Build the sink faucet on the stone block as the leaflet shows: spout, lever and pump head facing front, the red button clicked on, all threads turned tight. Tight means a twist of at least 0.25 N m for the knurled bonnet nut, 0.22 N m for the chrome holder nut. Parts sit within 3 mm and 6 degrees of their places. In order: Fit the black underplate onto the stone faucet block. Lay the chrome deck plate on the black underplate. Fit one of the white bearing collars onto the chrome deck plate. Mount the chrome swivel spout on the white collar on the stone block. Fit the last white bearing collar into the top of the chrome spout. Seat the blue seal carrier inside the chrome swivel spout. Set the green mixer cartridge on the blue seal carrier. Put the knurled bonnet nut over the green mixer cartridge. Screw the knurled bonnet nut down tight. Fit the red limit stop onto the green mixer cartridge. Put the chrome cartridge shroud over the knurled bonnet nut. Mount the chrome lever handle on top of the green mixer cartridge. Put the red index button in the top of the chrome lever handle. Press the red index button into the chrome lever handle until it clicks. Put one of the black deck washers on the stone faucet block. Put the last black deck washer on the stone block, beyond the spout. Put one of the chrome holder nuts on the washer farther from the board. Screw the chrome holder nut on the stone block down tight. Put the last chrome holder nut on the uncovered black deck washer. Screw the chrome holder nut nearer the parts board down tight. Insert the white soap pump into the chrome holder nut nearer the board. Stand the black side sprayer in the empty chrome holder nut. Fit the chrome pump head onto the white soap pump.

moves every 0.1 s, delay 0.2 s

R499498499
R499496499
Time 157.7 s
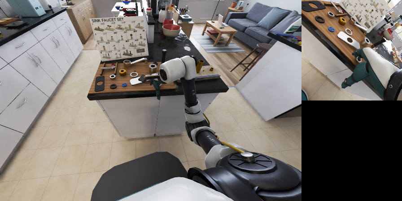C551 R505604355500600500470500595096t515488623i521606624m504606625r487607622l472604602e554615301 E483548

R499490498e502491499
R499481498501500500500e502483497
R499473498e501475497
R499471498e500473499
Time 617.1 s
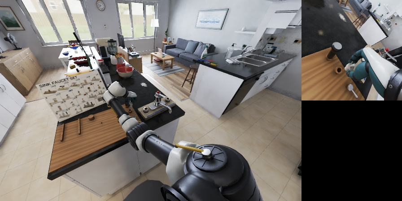C539 R460627405500600500555500583021t515526624i524562625m506562625r490541557l478541552e484603318 E458538

R550502496t501512497i499494498m500494498r500501499
R546507496t501513497
R536508496t501512497r500501499
R525505497
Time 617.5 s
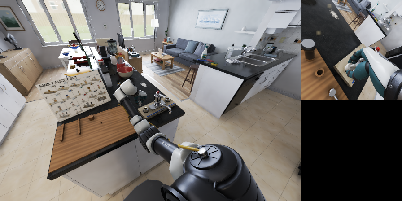C539 R479626404499600500555500583021t515526624i524562625m506562625r490542556l478541551e497611319 E458538

R513501498
hold
hold
hold
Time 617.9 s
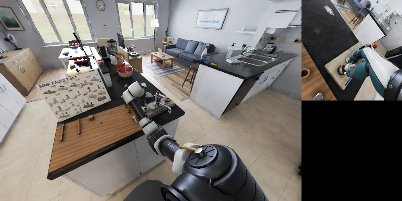C539 R488628404500600500555500583021t515526624i524562625m506562625r490543556l478541551e507615319 E458538

R499507498
R499514498
R500516497
R500511498501499500500
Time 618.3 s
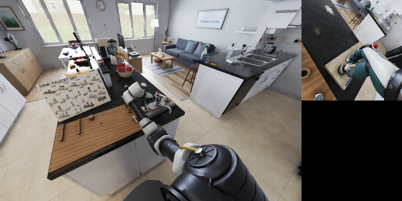C539 R487630404500600500555500583021t515526624i524562625m506562625r490543556l478541551e507616319 E458538

R500507498
R499506499
R499506499
R500506498
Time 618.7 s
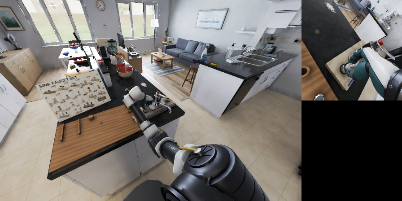C539 R488635404500600500555500584021t515526624i524562625m506562625r490543556l478541551e508618317 E458538

R500503498
hold
Rt500512497
Rt500513497i499493498m500493497
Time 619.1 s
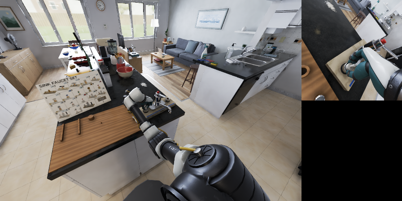C539 R487638404500600500555500584021t515526624i524562625m506562625r490543556l478541551e509618316 E458538

Rt500515497i499492498
Rt500508499i499496499m500496499
Rt501500500i500501500m500500501
Rt500498500i500503500m500503500
Rt500496499i500505500m500505500
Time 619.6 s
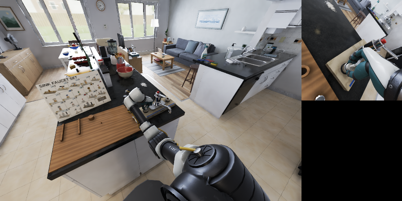C539 R487638404500600500555500584021t514526625i524561625m506562625r490543556l478541551e509618316 E458538

Rt500493499i500511500m500512500r500499502l500499501
Rt500494500i500509500m500513501r500497503l501497503
Rt501499500m500512501r500498506l501498505
Rm500502500r500499504
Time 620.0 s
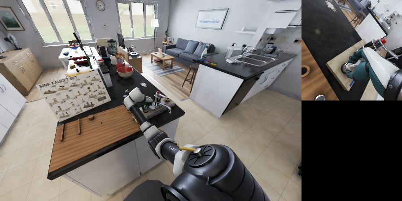C539 R487638404500600500555500584030t514521624i524567625m506566624r490543556l478541551e509619316 E458538

Rm500498500
Rt500501500r500501504l500501503
hold
hold
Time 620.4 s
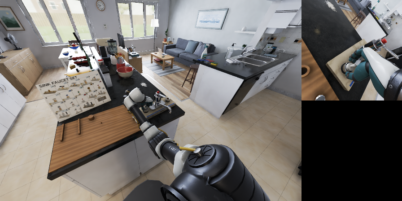C539 R487638404500600500555500584039t515520624i524573625m506575625r490540561l479539556e509619316 E458538

R500487499t500493500i500507500m500507500r500500502l500500501
R500475499r500499501
R499465500
R495464500500498500500l501499501
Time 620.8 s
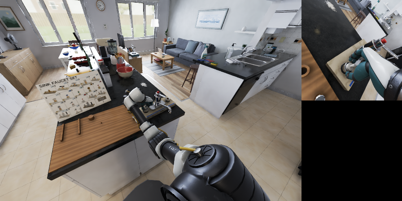C539 R487637404500600500555500584040t515519624i524574625m506575625r490541565l478540558e509618316 E458538

R481466506500490500500
R466470512500482500500
R457474516500478500500
R454478518500476500500
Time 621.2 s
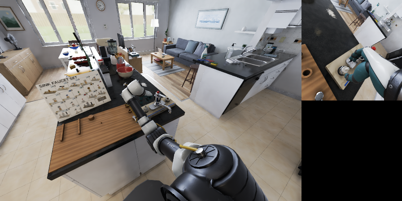C539 R482622406500600500547500588052t515513624i524580625m506581625r490540566l479539559e502611321 E458538

R451484519500475500500
R451490519501474500500
R451496518501474501500
R454498517501475501500
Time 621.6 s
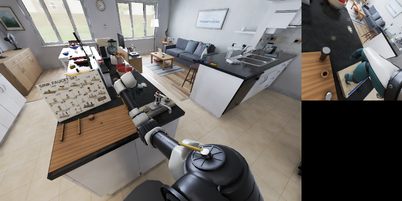C539 R464615414500600499515501599052t515513624i524580625m506581625r490540566l479539559e491600325 E458538

R463498514501480501500
R474498509501486501500
R486499504
hold
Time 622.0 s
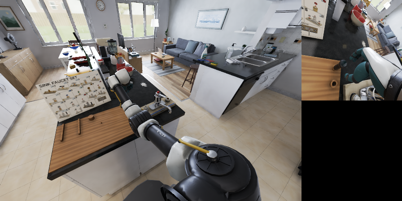C539 R448614420500600500486500599052t515513624i524580625m506581625r490540566l479539559e486591328 E458538

hold
hold
R501498498500499500500
R500500499
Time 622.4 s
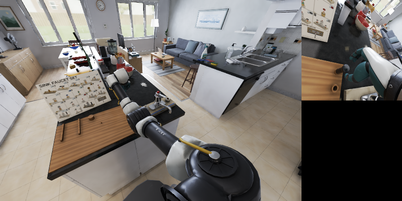C539 R445615422500600500480500598052t515513624i524580625m506581625r490540566l479539559e485588328 E458538

R500510499
R500521499
R501528498
R500527498
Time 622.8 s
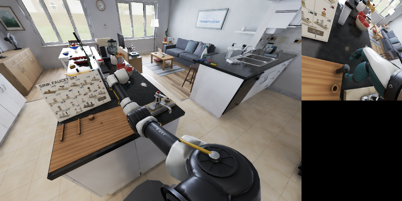C539 R445616422500600500479500598052t515513624i524580625m506581625r490540566l479539559e485588329 E458538

R500522498
R500514498
R500505498
hold
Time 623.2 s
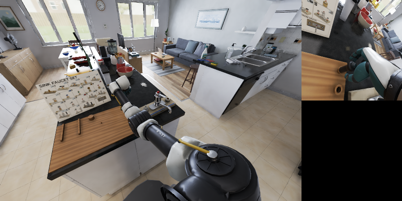C539 R445628422500600500479500598052t515513624i524580625m506581625r490540566l479539559e486592327 E458538

hold
hold
Rt500506500i500495500m500495500
hold
Ri500495500m500495500
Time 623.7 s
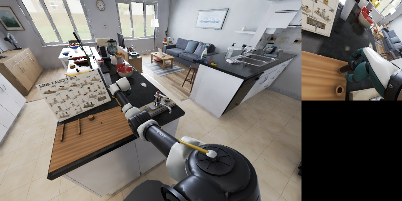C539 R445629422500600500479500598052t515513624i524580625m506580625r490540566l479539559e486593327 E458538

Rt500504500i500495500m500495500
Rt500504500i500495500m500495500
Ri500495500m500495500
Rt500504500i500495500m500495500
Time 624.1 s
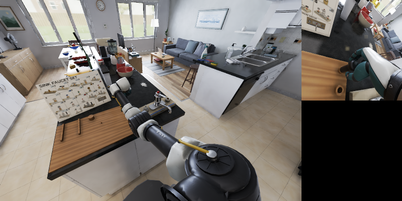C539 R445629422500600500479500598038t515520624i524573625m506574625r490540566l479539559e486593327 E458538

Rt500504500i500495500m500495500
Rt500504500i500495500m500495500
Rt500504500i500495500m500495500
Rt500504500i500495500m500495500
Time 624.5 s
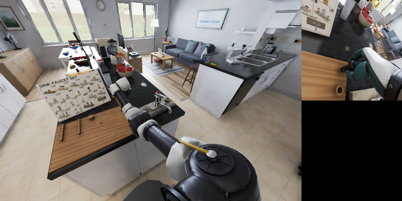C539 R445629422500600500479500598027t515524624i524567625m506567625r490540566l479539559e486593327 E458538

Rt500504500i500495500m500495500
Rt500504500i500495500m500495500
Rt500501500i500499500m500499500
Rt501512497i499496499m500496498r500500499l500500499
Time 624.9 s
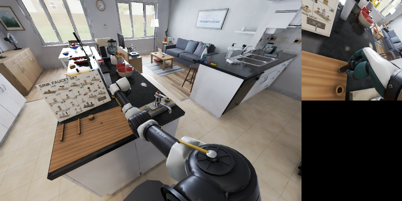C539 R445629422500600500479500598019t515527625i524561626m506562626r490540566l479539559e486593327 E458538

Rt502523492i498491496m500491495r500500497l500500497
Rt503529489i498487495m500487494l501500497
Rr500500497
Rt502527490i497485495m499486494r500500497l501501497
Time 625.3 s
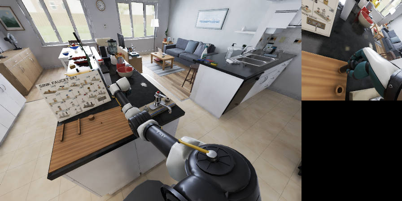C539 R445629422500600500479500598016t516530624i524561625m506561625r490540564l479539558e486593327 E458538

hold
Rr500500497
Rr500501497l500500498
hold
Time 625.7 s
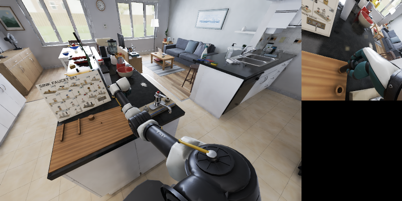C539 R445629422500600500479500598015t515530624i524561626m506560625r490540560l479540554e486593327 E458538

R501496498
R501486499i498485494r500501498l500501498
R501474499
R503463500
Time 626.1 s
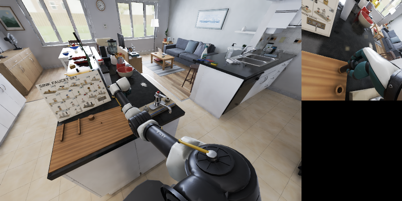C539 R445628422500600500479500598015t515530624i524560626m506560625r490541558l479540552e486592327 E458538

R508458502r499501499l500501499
R518460507
R529465513
R540476518
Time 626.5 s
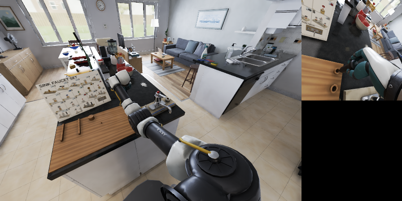C539 R447615423500600500479500598015t515530624i524560625m506560625r490542556l478541551e486589329 E458538

R547485522
R551494524
R553497524
R553498523
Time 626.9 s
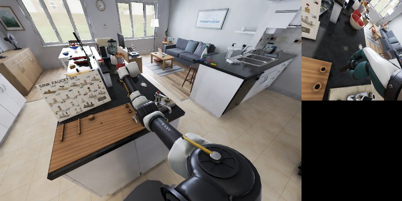C539 R463607431500600500479500598015t515530624i524560625m506560625r490542556l478542551e493585335 E458538

R554497521
R555497514
R557499507
R558503499
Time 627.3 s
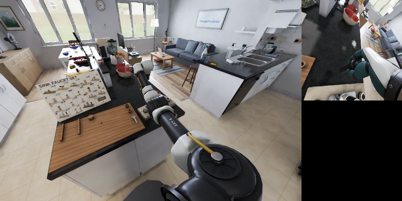C539 R485607441499600500479500598015t515530624i524560625m506560625r490542556l478542551e505580341 E458538

R557505494
R557507491
R557508490
R556508490
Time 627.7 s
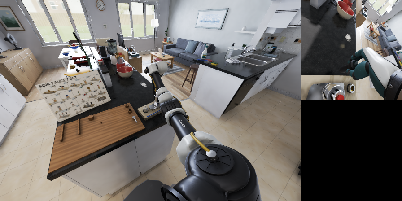C539 R511610441500600500479500598015t515530624i524560625m506560625r490542556l478542551e527587342 E458538

R552508491
R542505493
R530503494
R516500496
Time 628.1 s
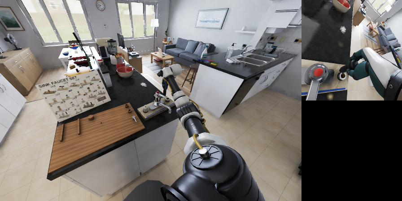C539 R530614438500600500479500598015t515530624i524560625m506560625r490542556l478542551e543590339 E458538

hold
hold
hold
hold
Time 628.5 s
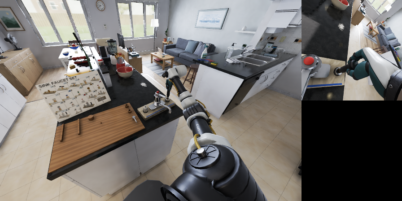C539 R536614438500600500479500598015t515530624i524560625m506560625r490542556l478542551e550589337 E458538

R500507498
R500514497500500499500
R500515497
R500509498
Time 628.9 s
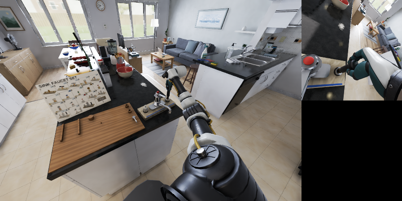C539 R536617438500600500479500598015t515530624i524560625m506560625r490542556l478542551e550589337 E458538

R500507498
R499506498
R500506498
R500505498
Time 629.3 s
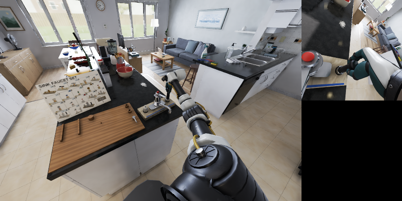C539 R536622437500600500479500598015t515530624i524560625m506560625r490542556l478542551e550591336 E458538

R500502498
hold
hold
Rt503526490m500488494r500501499
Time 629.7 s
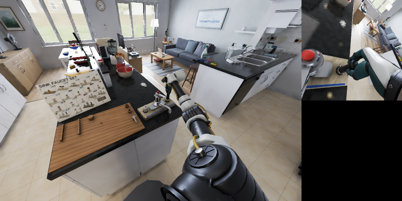C539 R536624438500600500479500598015t515530624i524560625m506560625r490542556l478542551e550592336 E458538

R500500498t501513497i498493498m500494498
Rt500499500i500501500m499500500r500499500
Rt500498500i500503500m500502500r500499500
Rt500496500i500505500m500505500
Rt500490500i501513500m500513500r500499502l500499502
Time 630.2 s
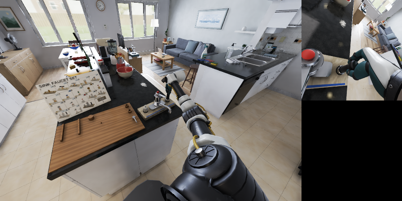C539 R536624438500600500479500598018t515528625i524561625m505561626r490542556l478542550e550592336 E458538

Rt500484500i500516500m500518500r500499506l501498505
Rt500490500m500513500r500499505l500499504
Rt500496500i499506500m501506500l501499506
Rr500500502
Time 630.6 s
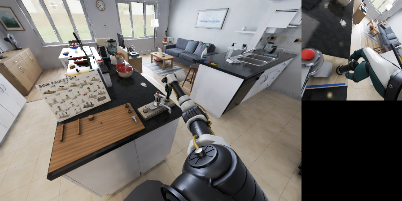C539 R536624437500600500479500598044t515516625i525575626m506576626r490541560l478540554e550593335 E458538

Rt500501500r500500502l501499504
Rr500500502l500500502
Rr500500502
Rr500500502
Rr500500502
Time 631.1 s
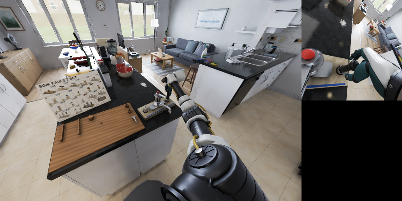C539 R536624437500600500479500598048t515515624i524579626m506579625r490541564l478539559e550593335 E458538

hold
R500495498
R500483498
R499471498
R497462496500501500500
R492461492500502500500
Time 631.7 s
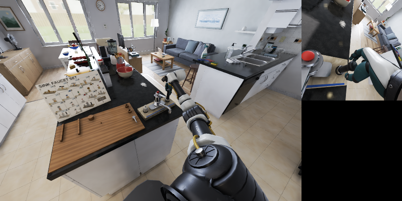C539 R536621437501600500479500598048t515515624i524579626m506579625r490540566l478539559e550592336 E458538

R478466482500505500500
R463474472500508500500
R454479465500509500500
R452480464500510500500
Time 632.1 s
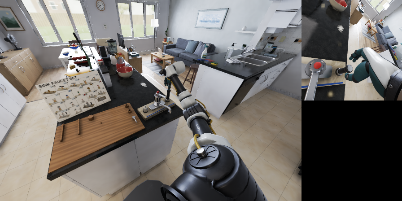C539 R528606431500600500486500599048t515515624i524579626m506579625r490540566l478539559e550591336 E458538

R451481464499510500500
R450483464499510500500
R450489464499510500500
R452499465500510500500
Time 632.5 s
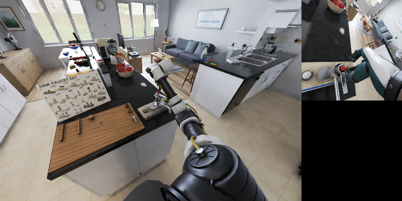C539 R511599419500600500498500600048t515515624i524579626m506579625r490540566l478539559e542597335 E458538

R455516467500509500500
R459530469499508500500
R463539472499508500500
R464541472499507500500
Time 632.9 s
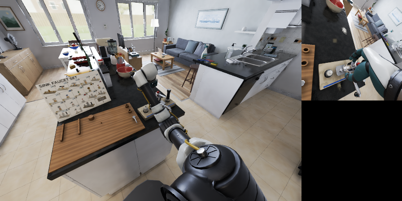C539 R493602406500600501512499599048t515515624i524579626m506579625r490540566l478539559e521606331 E458538

R464542472500507500500
R464541473500507500500
R464542474500507500500
R467539475500507500500
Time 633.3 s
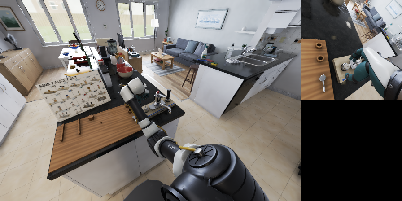C539 R479619396500600500522500598048t515515624i524579626m506579625r490540566l478539559e507617317 E458538

R474530480500506500500
R482520486500504500500
R491510492
hold
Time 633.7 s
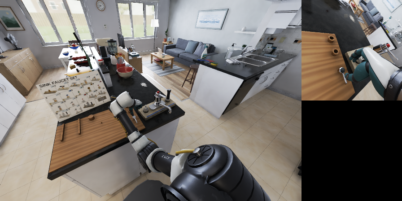C539 R467634387500600500531500595048t515515624i524579626m506579625r490540566l478539559e497622304 E458538

hold
hold
R500507499i500499500m500499500
R499517499t500508499i499496499m500496499
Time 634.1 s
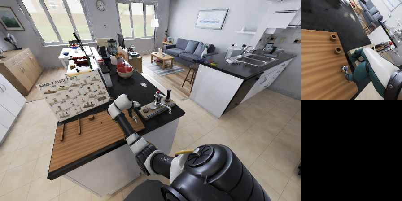C539 R465636386500600500532500595048t515515624i524579626m506579625r490540566l478539559e495623301 E458538

R500521499t500504500i500496500m500496500
R500518499t501509499i500495500m500495499r500500499l501500499
R500515498t500499500i500501500m500500501r500500501l501500500
R500511498t500499500i500499500m500499500
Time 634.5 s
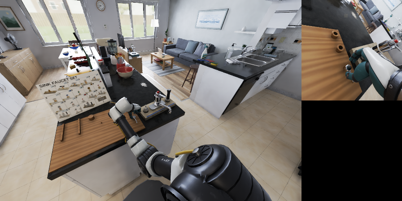C539 R465644386500600500531500595039t515521624i524574625m506575625r490540566l479539559e497625299 E458538

Ri500501500m500501500r500500501
R500500499
hold
hold
